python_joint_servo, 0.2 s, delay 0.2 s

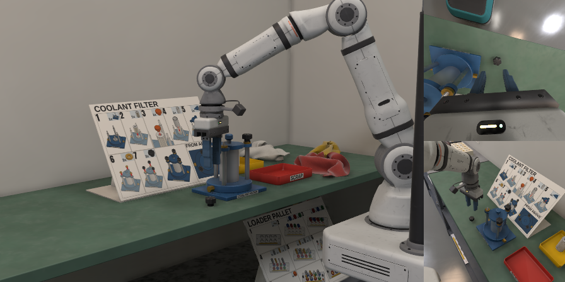R joints -40 17 104 1 60 22, 433 317 121, 0 1 -100, -31 95 1, 38. Torso joints 415. Camera -603 1277 401, 72 -67 -16, -68 -73 -1
arm.servo_j([-0.702, 0.290, 1.809, 0.009, 1.041, 0.385])
arm.gripper.move(0.038)
torso.move(0.415)

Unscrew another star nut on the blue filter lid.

arm.servo_j([-0.559, 0.160, 1.752, 0.007, 1.236, 1.186])
